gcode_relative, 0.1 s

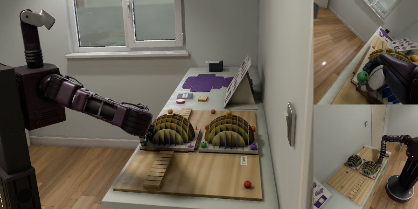R 429 -144 47, 2 3 -100, 79 62 4, 33, tips 13 16 104, 17 61 106, 4 62 106, -8 32 49, -18 32 46. Base. Camera -431 -1377 683, 58 76 -30, 78 -62 -6

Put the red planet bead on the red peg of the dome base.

G91 G1 X0.0 Y0.0 Z0.0 A0.0 B0.0 C0.0 S30.9
